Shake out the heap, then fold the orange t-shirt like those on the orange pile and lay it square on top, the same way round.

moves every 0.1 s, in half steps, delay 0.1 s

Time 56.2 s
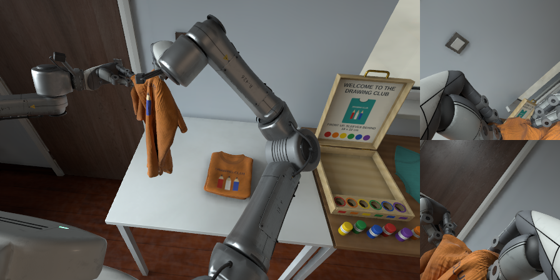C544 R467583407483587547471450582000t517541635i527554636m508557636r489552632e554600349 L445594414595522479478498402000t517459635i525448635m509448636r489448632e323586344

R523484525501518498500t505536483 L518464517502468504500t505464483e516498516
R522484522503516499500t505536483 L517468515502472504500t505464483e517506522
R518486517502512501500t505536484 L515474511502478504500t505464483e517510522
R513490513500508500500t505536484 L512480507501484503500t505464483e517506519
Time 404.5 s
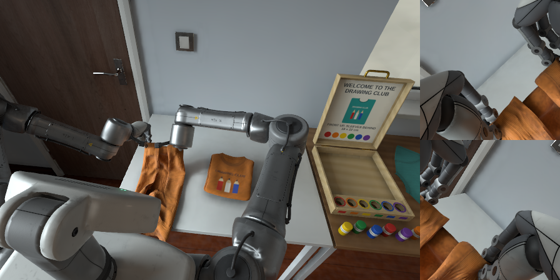C544 R474677426501598517487483598000t517541635i526555636m510556637r489551632e557607367 L437677429501598517472517405000t517460635i526445636m506443637r488449631e349598374

R500476493510500499500t505536484 L502474497t504466484
R502490497t505536484 Lt504466484
Rt505536484 Lt504466484
Rt505536483 L501498498t504466484
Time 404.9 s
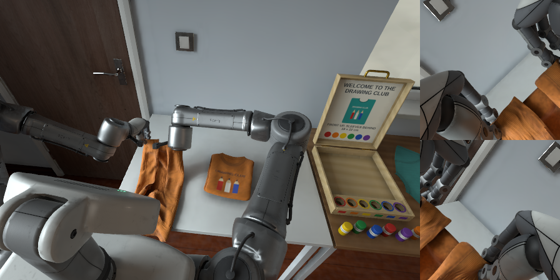C544 R474672425502597524487476596000t517541635i526556636m510556637r489551632e558604367 L437672428502597524472523407000t517459635i526445636m506443637r488449631e348597373

Rt505536483 Lt504466484
Rt505536483 Lt504466484 B498500500
Rt505536483 Lt504466484 B489499500
Rt505536483 Lt504466484 B475499500
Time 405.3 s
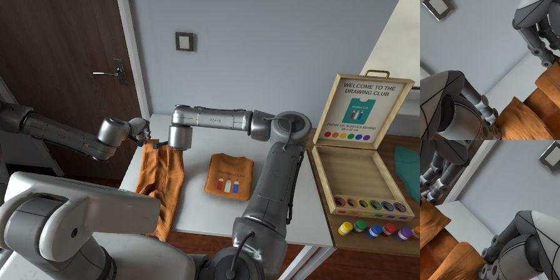C544 R474672425502597524487476596000t517541635i526556636m510556637r489551632e557604365 L437672428502597523472523407000t517459635i526445636m506443637r488449631e347597371

R500494493502500501500t505536483 Lt504466484 B461498500
R500490488t505536483 L501490487503500499500t504466484 B450498500
Rt505536483 L501494491t504466484 B441497500
Rt505536483 Lt504466484 B436497500
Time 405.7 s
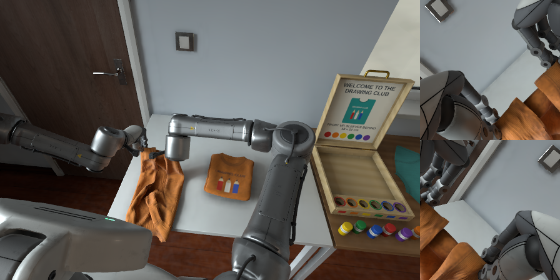C544 R472672411502597524487476596000t517541635i526556636m510556637r489551632e556604352 L436672414502597524472523407000t517459635i526445636m506443637r488449631e346597358

Rt505536483 Lt504466484 B437497500
Rt505536483 L502500501t504466484 B441497500
Rt505536483 Lt504466484 B448497500
Rt505536483 Lt504466484 B459498501
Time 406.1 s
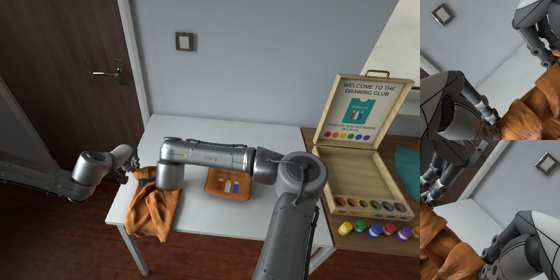C544 R470672382502597525487476596000t517541635i526556636m510556637r489551632e554604322 L434672385502597524472524407000t517459635i526445636m506443637r488449631e344597327

Rt505536483 Lt504466484 B473499501
Rt505536483 Lt504466484 B487500500
Rt505536483 Lt504466484
Rt505536483 Lt504466484
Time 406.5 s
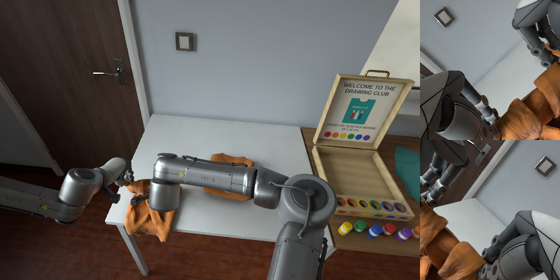C544 R469672373502597525487476596000t517541635i526556636m510556637r489551632e553604314 L433672375502597524472524407000t517459635i526445636m506443637r488449631e343598320

Rt505536483 Lt504466484
Rt505536483 Lt504466484
Rt505536483 Lt504466484
Rt505536483 Lt504466484
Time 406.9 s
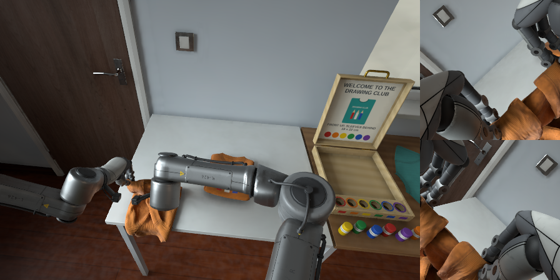C544 R469672373502597525487476596000t517541635i526556636m510556637r489551632e553604314 L433672376502597524472523407000t517459635i526445636m506443637r488449631e343597320

Rt505536483 Lt504466484
Rt505536483 Lt504466484
Rt505536483 Lt504466484
Rt505536483 Lt504466484
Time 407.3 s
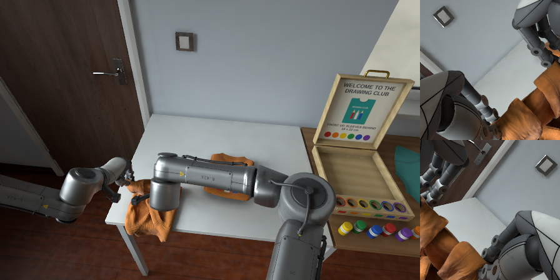C544 R469672373502597524487476596000t517541635i526556636m510556637r489551632e553604314 L433672376502597524472523407000t517459635i526445636m506443637r488449631e343597320

Rt505536483 Lt504466484
Rt505536483 Lt504466484
Rt505536483 Lt504466484
Rt505536483 Lt504466484
Rt505536483 Lt504466484
Rt505536483 Lt504466484
Rt505536483 Lt504466484
Rt505536483 Lt504466484
Rt505536483 Lt504466484
Rt505536483 Lt504466484
Rt505536483 Lt504466484
Rt505536483 Lt504466484
Rt505536483 Lt504466484
Rt505536483 Lt504466484
Rt505536483 Lt504466484
Rt505536483 Lt504466484
Rt505536483 Lt504466484
Rt505536483 Lt504466484
Rt505536483 Lt504466484
Rt505536483 Lt504466484
Rt505536483 Lt504466484
Rt505536483 Lt504466484
Rt505536483 Lt504466484
Rt505536483 Lt504466484
Rt505536483 Lt504466484
Rt505536483 Lt504466484
Rt505536483 Lt504466484
Rt505536483 Lt504466484
Rt505536483 Lt504466484
Rt505536483 Lt504466484
Rt505536483 Lt504466484
Rt505536483 Lt504466484
Rt505536483 Lt504466484
Rt505536483 Lt504466484
Rt505536483 Lt504466484
Rt505536483 Lt504466484
Rt505536483 Lt504466484
Rt505536483 Lt504466484
Rt505536483 Lt504466484
R502500497t505536483 Lt504466484
R501502491503500499500t505536483 L501502491503500499500t504466484
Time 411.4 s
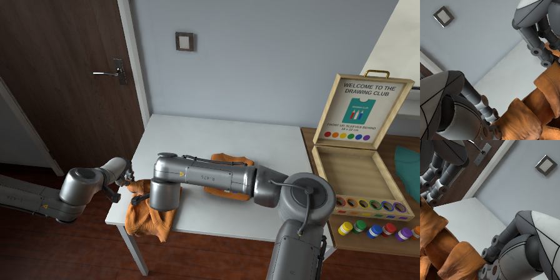C544 R469672373502597524487476596000t517541635i526556636m510556637r489551632e553604314 L433672376502597524472523407000t517459635i526445636m506443637r488449631e343597320

R501508487507500500500t505536483 L501508487507500500500t504466484
R499514478510500499500t505536483 L500516479512500500500t504466484
R500520472513500498500t505536483 L499522474514500499500t504466484
R500528468515500497500t505536483 L498528468516500500500t504466484
